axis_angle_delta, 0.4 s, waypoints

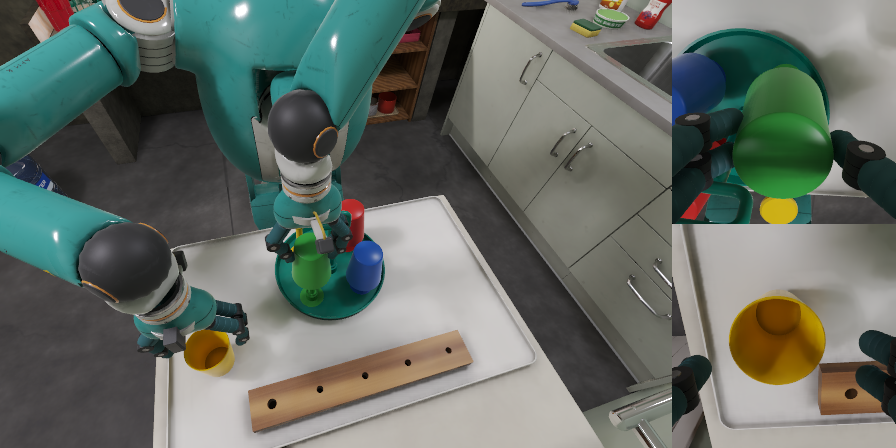R 485 -238 124, 0 1 -100, 0 100 1, 88, tips 0 -53 146, 12 52 147, -12 52 147. L 409 -53 184, 1 1 -100, 0 -100 -1, 49, tips 0 34 145, 12 -32 147, -12 -33 147. Base. Camera 683 -111 628, -57 20 -80, 28 96 4

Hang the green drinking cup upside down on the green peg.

right position: 0.0 0.0 0.1; gripper: 8.9; thumb: 0.0 0.0 0.0; index: 0.0 0.0 0.0; middle: 0.0 0.0 0.0
left position: 0.0 0.0 -5.7; rotation: -0.66 -0.69 0.31 0.2; gripper: 3.4; thumb: 0.0 -1.0 -0.2; index: 0.0 0.8 -0.1; middle: 0.0 0.9 -0.2
base: 0.0 0.0 0.0
